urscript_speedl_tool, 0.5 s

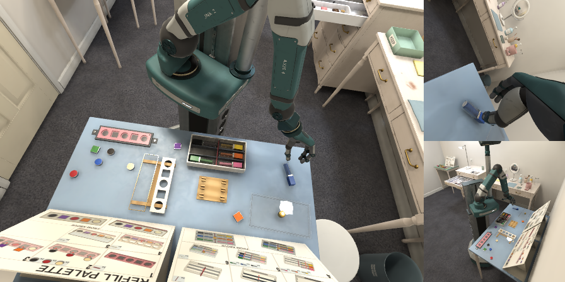R 369 713 326, -1 91 -42, 100 0 -1, 33, tips 15 23 124, 21 71 126, 4 71 125. Base. Camera 1599, 8 88 47, 100 -9 0

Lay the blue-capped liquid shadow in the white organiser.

speedl(in_tool([0.014, -0.001, 0.035, -0.01, 0.01, 0.01]), a=5)
rq_move(163)
set_thumb([0.000, -0.002, 0.000])
set_index([0.000, 0.002, 0.000])
set_middle([0.000, 0.002, 0.000])
set_base([0.000, 0.000, 0.000])
